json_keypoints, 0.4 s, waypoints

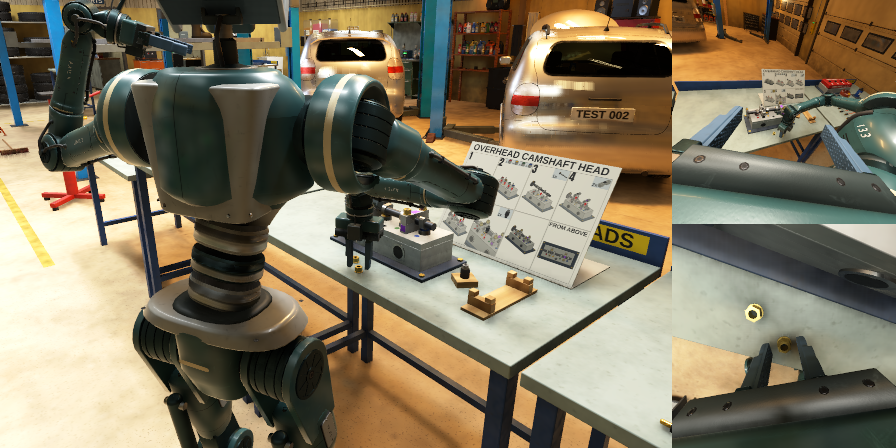R 395 -80 24, 0 1 -100, 9 -100 -1, 35. L 239 270 531, 55 -77 -31, -81 -58 0, 110. Base. Camera -661 -530 554, 84 41 -35, 43 -90 -1
{"right": {"points": [395.1, -80.3, 144.2, 392.3, -52.1, 24.4, 397.0, -107.1, 24.0]}, "left": {"points": [172.5, 362.7, 568.9, 185.7, 232.2, 531.4, 291.6, 307.6, 531.4]}, "base": [0.0, 0.0, 0.000]}

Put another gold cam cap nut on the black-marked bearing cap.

{"right": {"points": [394.7, -80.7, 138.0, 392.1, -52.4, 18.2, 396.8, -107.3, 17.8]}, "left": {"points": [172.6, 362.8, 568.9, 185.7, 232.3, 531.4, 291.6, 307.7, 531.4]}}
